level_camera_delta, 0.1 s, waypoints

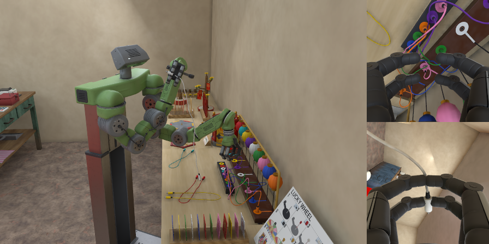R -40 320 1491, -5 -1 -100, 38 -92 -2, 0, tips 19 -7 130, 18 3 129, -18 11 128, -18 -11 129. L 269 837 1671, 14 99 -4, 75 -8 65, 21, tips 19 18 131, 18 -18 131, -18 -19 131, -18 19 131. Base. Camera 1019, 0 34 94, 100 0 0

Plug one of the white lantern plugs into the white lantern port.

R499500499t499523481i500468468m500470474r500530475 L500500500501500500500t500500500i500499500m500499500r500500500 B500500500
